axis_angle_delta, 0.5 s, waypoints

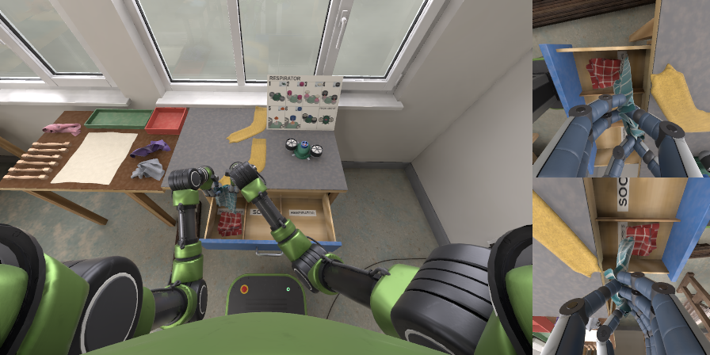R 511 149 882, 3 32 -95, -100 -7 -6, 0, tips 0 -8 144, 12 3 146, -12 4 147. L 497 220 873, 4 -13 -99, 99 -14 6, 0, tips 0 10 144, 12 -2 146, -12 -2 146. Base. Head 0 57. Camera 102 2 1601, 54 0 -84, 0 -100 0

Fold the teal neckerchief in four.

right position: 2.2 -1.0 -1.6; rotation: -1.00 -0.04 0.07 0.3; thumb: 0.0 1.1 -0.5; index: 0.0 -0.7 -0.3; middle: 0.0 -1.0 -0.5
left position: 2.2 -1.2 -1.6; rotation: 0.62 0.78 -0.05 0.6; thumb: 0.0 -2.4 -1.4; index: 0.0 1.8 -1.0; middle: 0.0 1.8 -1.1
base: 0.0 0.0 0.0
